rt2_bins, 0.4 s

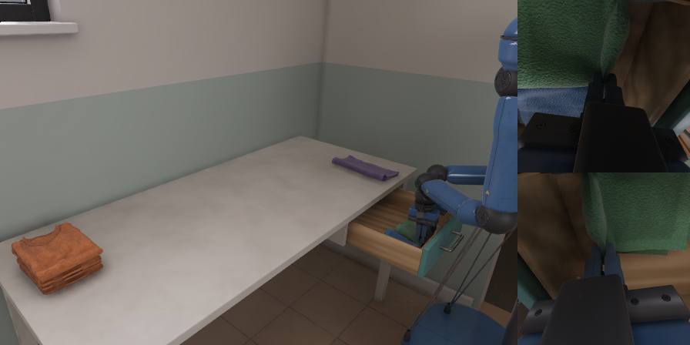R 267 -56 702, -11 0 -99, 99 0 -11, 8. L 267 52 702, -10 0 -99, -99 0 10, 8. Base. Camera -62 1366 1484, 60 -69 -40, -75 -66 2

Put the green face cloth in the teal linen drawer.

0 127 128 129 128 128 128 184 127 128 128 129 129 128 185 128 128 128
